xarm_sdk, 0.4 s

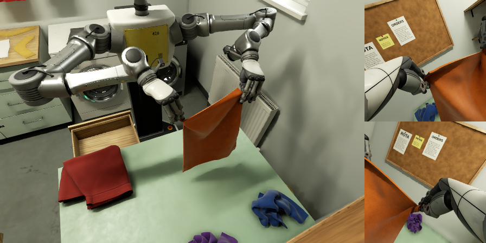R 651 -48 1252, 40 27 -88, 87 19 45, 0, tips 18 47 134, 27 57 137, 6 46 131, -11 51 131. L 651 218 1251, 39 -29 -87, -87 18 -45, 0, tips 19 -51 133, 27 -60 137, 5 -41 130, -11 -51 132. Base. Camera 1065 -231 1748, -59 29 -75, 39 92 5
right.set_servo_cartesian([650.6, -47.6, 1252.5, 152.7, -8.9, 106.9])
right.set_gripper_position(0)
right.move_thumb(18.0, 47.0, 133.5)
right.move_index(26.8, 56.8, 136.5)
right.move_middle(6.2, 46.3, 131.2)
right.move_ring(-11.1, 51.0, 131.0)
left.set_servo_cartesian([650.6, 217.9, 1251.4, -152.7, -10.6, -107.4])
left.set_gripper_position(0)
left.move_thumb(18.7, -51.0, 132.9)
left.move_index(27.3, -60.1, 137.4)
left.move_middle(5.4, -41.0, 129.7)
left.move_ring(-11.2, -51.4, 131.6)
base.move(0.0, 0.0, 0.0)

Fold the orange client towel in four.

right.set_servo_cartesian([630.5, -49.9, 1235.5, 153.5, -8.9, 106.1])
right.move_thumb(23.5, 86.4, 110.3)
right.move_index(18.2, 28.4, 122.8)
right.move_middle(5.4, 42.0, 128.1)
left.set_servo_cartesian([630.3, 218.9, 1221.8, -153.2, -10.0, -106.2])
left.move_thumb(23.9, -87.7, 110.3)
left.move_index(17.9, -29.0, 122.1)
left.move_middle(4.8, -39.5, 128.1)
left.move_ring(-11.2, -51.8, 131.6)
